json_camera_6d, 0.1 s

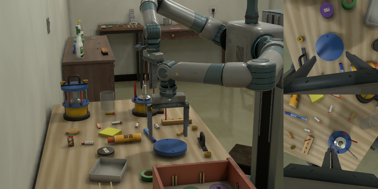R 58 -44 1959, 3 96 29, -43 -26 87, 4. L 104 158 1596, 3 95 30, -99 6 -12, 127. Base. Camera 688, -3 -96 -30
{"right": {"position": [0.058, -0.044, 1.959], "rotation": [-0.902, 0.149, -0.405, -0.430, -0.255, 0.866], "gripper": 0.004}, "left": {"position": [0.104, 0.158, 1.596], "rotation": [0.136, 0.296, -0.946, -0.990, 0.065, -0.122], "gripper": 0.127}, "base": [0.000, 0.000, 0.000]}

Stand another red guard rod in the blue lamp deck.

{"right": {"position": [0.058, -0.038, 1.962], "rotation": [-0.902, 0.148, -0.405, -0.431, -0.254, 0.866], "gripper": 0.000}, "left": {"position": [0.104, 0.158, 1.596], "rotation": [0.136, 0.296, -0.946, -0.990, 0.065, -0.122], "gripper": 0.127}, "base": [0.000, 0.000, 0.000]}
